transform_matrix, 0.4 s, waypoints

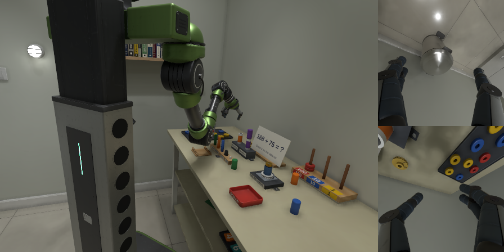R 728 -219 968, 57 8 -82, -3 100 8, 71, tips 0 -45 145, 12 44 147, -12 44 147. L 442 585 643, -15 25 -96, -95 23 21, 126, tips 0 75 145, 12 -74 147, -12 -74 147. Base. Camera -537 -591 1292, 84 46 -30, 49 -87 5
right matrix: -0.821 -0.030 0.570 0.728 0.020 0.996 0.081 -0.219 -0.570 0.078 -0.818 0.968; gripper: 0.071; thumb: 0.000 -0.045 0.145; index: 0.012 0.044 0.147; middle: -0.012 0.044 0.147
left matrix: -0.275 -0.950 -0.151 0.442 -0.939 0.231 0.255 0.585 -0.207 0.212 -0.955 0.643; gripper: 0.126; thumb: 0.000 0.075 0.145; index: 0.012 -0.074 0.147; middle: -0.012 -0.074 0.147
base: 0.000 0.000 0.000

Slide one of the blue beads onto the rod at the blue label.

right matrix: -0.950 -0.121 0.287 0.735 -0.098 0.991 0.092 -0.079 -0.295 0.059 -0.954 0.857; gripper: 0.072; thumb: 0.000 -0.044 0.146; index: 0.012 0.043 0.147
left matrix: -0.274 -0.950 -0.151 0.442 -0.939 0.231 0.255 0.585 -0.207 0.212 -0.955 0.643
